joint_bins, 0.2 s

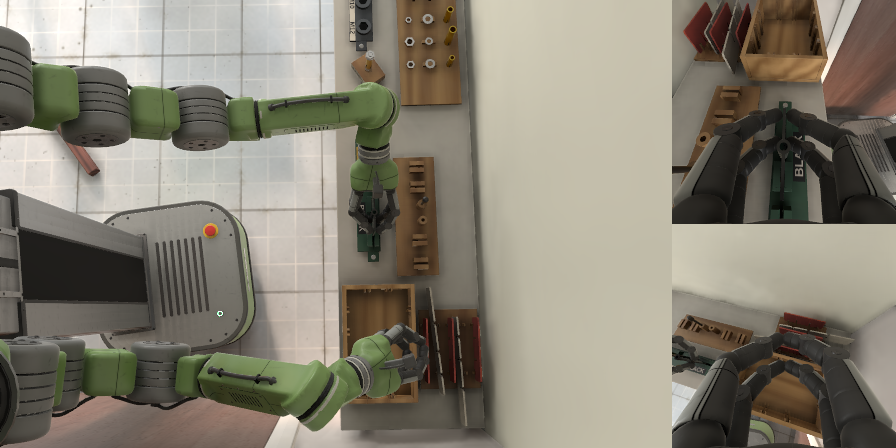R joints 12 -10 51 86 48 -106 107, 613 -245 219, 66 11 -74, 17 -99 0, 0, tips 19 -7 146, 18 6 146, -18 7 146, -18 -6 146. L joints -1 31 10 48 85 -112 32, 594 -2 58, -7 -74 -67, -99 10 -2, 3, tips 19 10 145, 18 -10 146, -18 -9 145, -18 10 145. Torso joints 751. Camera 495 -158 1261, 2 14 -99, 99 -14 0

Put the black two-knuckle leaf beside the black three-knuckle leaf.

128 128 128 128 128 128 128 1 128 128 128 128 128 128 128 128 128 128 128 128 128 128 128 128 128 128 128 14 128 128 128 128 128 128 128 128 128 128 129 128 128
